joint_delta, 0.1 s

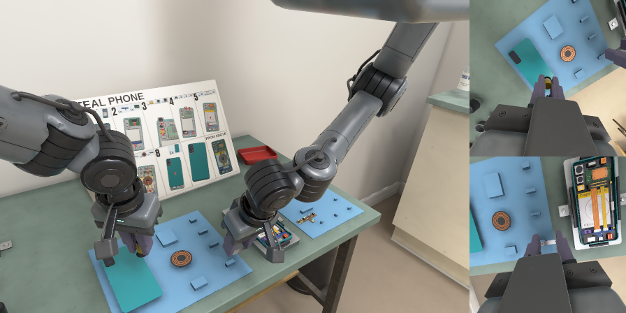R joints 21 8 -110 91 30 -82 81, 180 71 42, 38 0 -93, -1 -100 0, 33. L joints 16 71 -78 123 -22 -40 60, 225 257 102, 19 -19 -96, -70 -71 0, 14. Torso joints 617. Base. Camera -221 378 521, 71 -52 -47, -57 -82 4

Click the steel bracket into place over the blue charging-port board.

R531571470572507502516495 L500499500500500499500486
